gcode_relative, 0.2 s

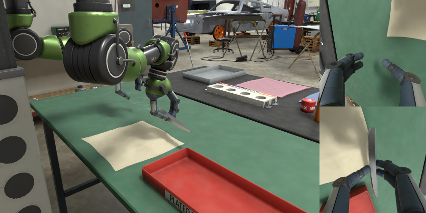R 380 -115 102, 33 -9 -94, 91 -21 34, 9, tips 0 -13 143, 12 14 146, -12 13 145. L 433 151 121, 46 -6 -89, -88 10 -46, 43, tips 0 31 146, 12 -29 146, -12 -29 146. Base. Camera -230 -706 450, 65 68 -35, 72 -70 -2

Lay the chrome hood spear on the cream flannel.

T1 G91 G1 X-24.6 Y36.6 Z1.5 A0.0 B0.1 C2.6 S0.0
T1 M100 (index) 0.0 -0.5 -1.3
T2 G91 G1 X-7.6 Y-2.2 Z-3.4 A0.2 B0.4 C-0.5 S43.3
